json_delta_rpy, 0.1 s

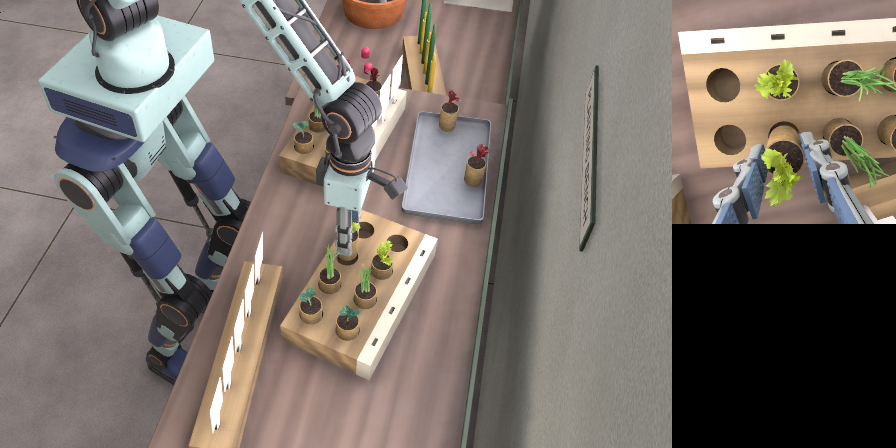R 533 -140 112, 0 0 -100, 15 -99 0, 36. Camera 823 -858 1091, -25 58 -77, 92 40 0

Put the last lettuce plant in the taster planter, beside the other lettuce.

{"arm": {"position": {"x": 0.2, "y": 0.0, "z": -8.2}}}
